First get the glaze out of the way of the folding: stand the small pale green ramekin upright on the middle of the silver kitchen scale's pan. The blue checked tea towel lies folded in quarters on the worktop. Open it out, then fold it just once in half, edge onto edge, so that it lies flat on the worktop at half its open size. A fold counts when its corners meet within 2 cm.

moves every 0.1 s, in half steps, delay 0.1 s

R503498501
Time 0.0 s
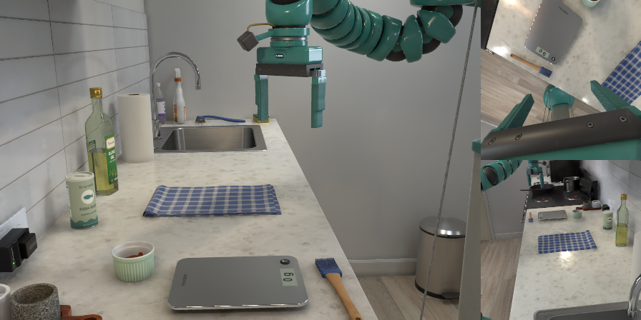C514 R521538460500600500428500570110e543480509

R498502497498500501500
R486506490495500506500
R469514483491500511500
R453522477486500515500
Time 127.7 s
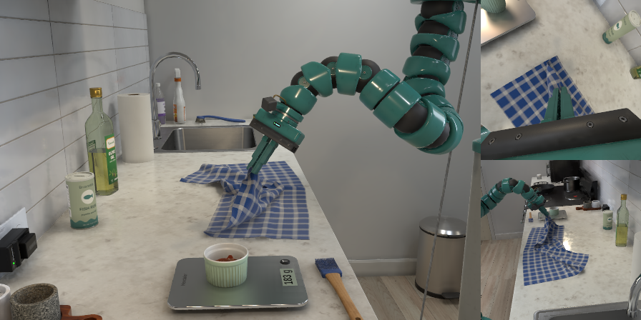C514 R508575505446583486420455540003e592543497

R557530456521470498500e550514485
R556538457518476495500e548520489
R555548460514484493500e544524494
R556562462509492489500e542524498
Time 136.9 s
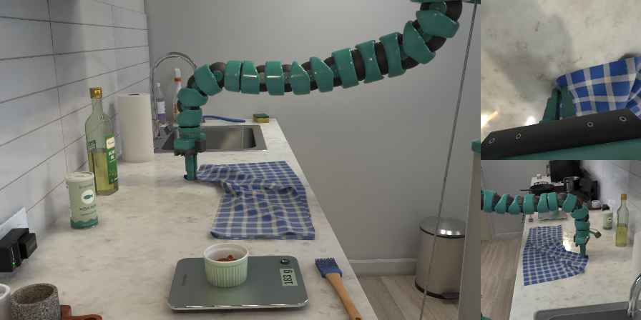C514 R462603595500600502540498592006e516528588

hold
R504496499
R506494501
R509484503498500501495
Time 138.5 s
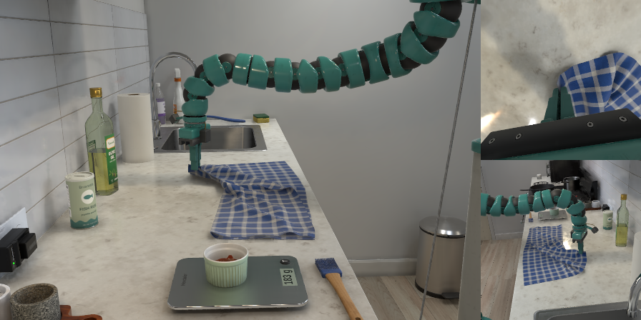C514 R466594598493600502542501591003e526527591

R527464511501512523500
R524464510503512522500
R517466510502510521500e534524440
R518472512501508519500e522530429
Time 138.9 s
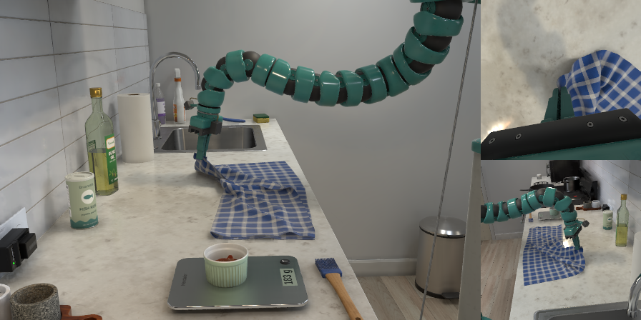C514 R469586600476597504548508587003e537532581

R522476511502510518500e518524430
R527472518505512521500e520518433
R531468517506514523500e524512435
R539468522500518522500e522514447
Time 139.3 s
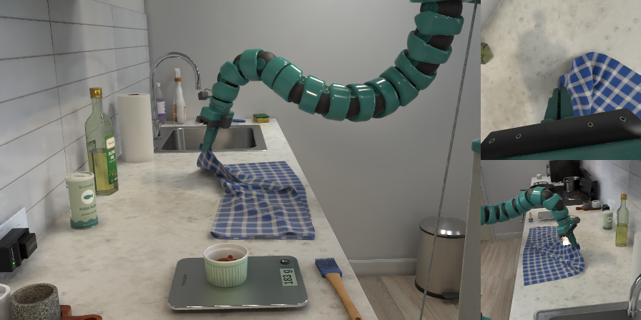C514 R475581604463593508554515583003e542535567

R547466526495524518500
R554466533492528517500
R559468537490530517500
R561472540490532517500
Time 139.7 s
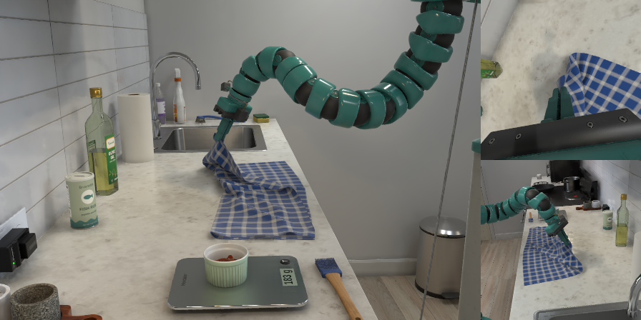C514 R485575610453587510565527571003e547535560

R561476540489532520500e518530502
R563484542488532515500e516530513
R563490542485530510500
R564502541482532505500
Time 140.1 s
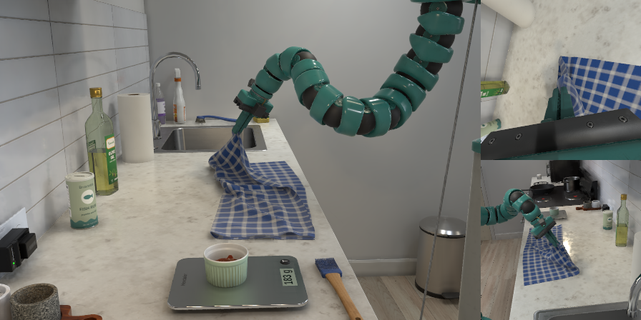C514 R498572618446583514576540551003e551539561

R567512542481532501500
R566522540479530497500
R567526542477530499500
R566534544479530497500
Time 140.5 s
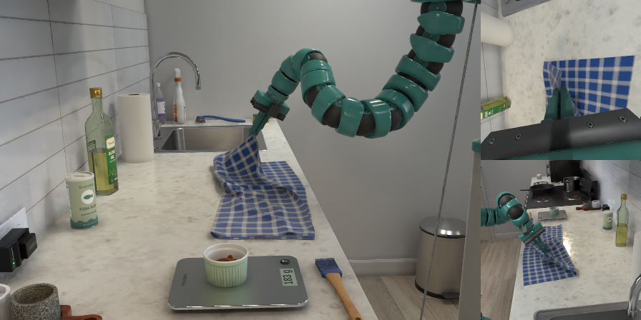C514 R512577627449585513584547526003e554540568

R564542541482524495500e514510539
R562552538487516492500
R562564538489510488500
R557568534492504488500
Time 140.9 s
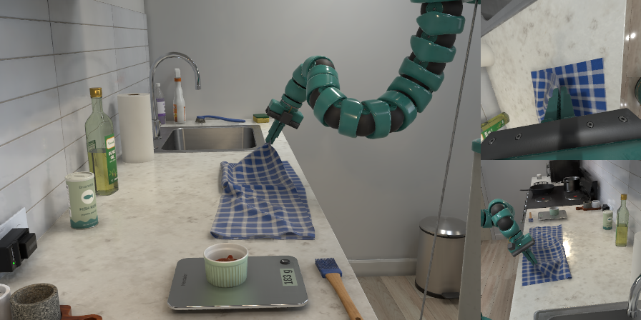C514 R525588635455589510589544510003e557544576

R543562524496502493500
R527548515499500496500
R517536510501500497500
R512524507
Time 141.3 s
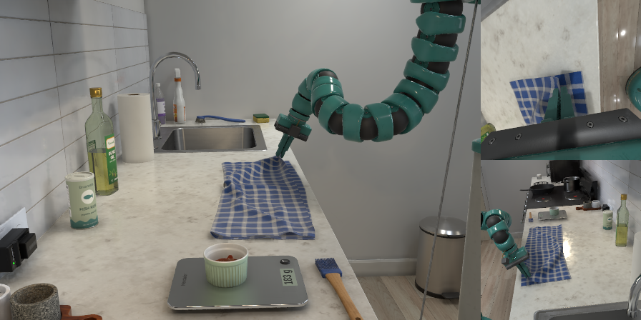C514 R531599639459591508591540509003e561551580

R507512503
hold
hold
hold
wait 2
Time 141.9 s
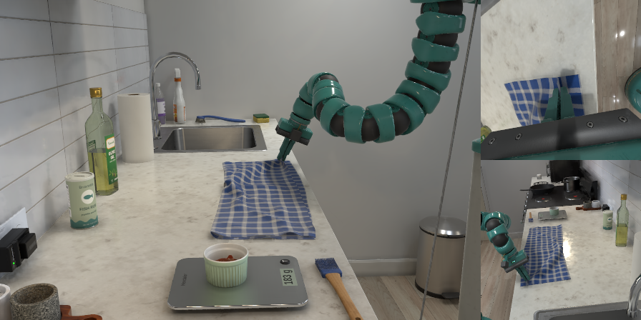C514 R532601639459591508591540509003e562552580

R501498497
hold
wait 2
R503496501500500500515
R503494501500500500533
